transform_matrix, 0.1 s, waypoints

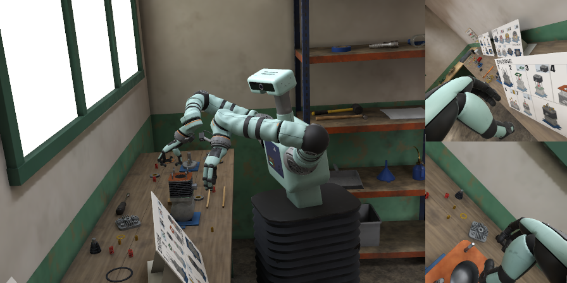R 516 -83 237, 1 7 -100, 98 -22 0, 21, tips 14 16 91, 13 63 92, 6 36 62. L 448 405 331, 8 2 -100, -49 -87 -6, 40, tips 13 -13 105, 18 -66 105, 4 -66 105. Base. Camera 711 1808 886, -19 -94 -28, -97 21 -7
right matrix: 0.216 0.976 0.012 0.516 0.974 -0.217 0.071 -0.083 0.072 -0.004 -0.997 0.237; gripper: 0.021; thumb: 0.014 0.016 0.091; index: 0.013 0.063 0.092; middle: 0.006 0.036 0.062
left matrix: 0.866 -0.494 0.083 0.448 -0.497 -0.868 0.023 0.405 0.061 -0.061 -0.996 0.331; gripper: 0.040; thumb: 0.013 -0.013 0.105; index: 0.018 -0.066 0.105; middle: 0.004 -0.066 0.105
base: 0.000 0.000 0.000

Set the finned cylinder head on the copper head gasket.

right matrix: 0.217 0.976 0.011 0.513 0.974 -0.217 0.070 -0.095 0.071 -0.005 -0.997 0.269; gripper: 0.020; thumb: 0.013 0.016 0.092; middle: 0.006 0.036 0.061
left matrix: 0.871 -0.485 0.081 0.448 -0.488 -0.873 0.018 0.404 0.062 -0.055 -0.997 0.331; gripper: 0.041; thumb: 0.013 -0.012 0.105
base: 0.001 0.001 0.001
